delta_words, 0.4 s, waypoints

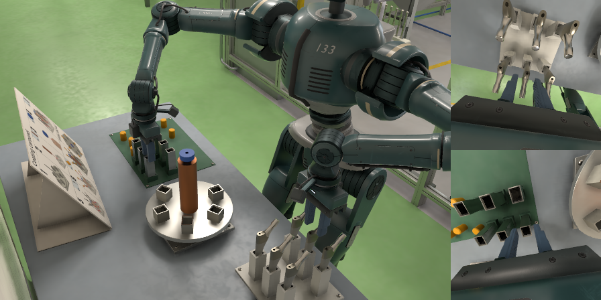R -220 799 1121, 0 100 0, 50 0 -87, 33. L 208 727 753, -1 100 -1, -51 0 86, 33. Base. Camera 895, 1 57 82, 100 -1 0

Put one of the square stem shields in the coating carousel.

R down 41 tipaway 0 L right 0 B500500500
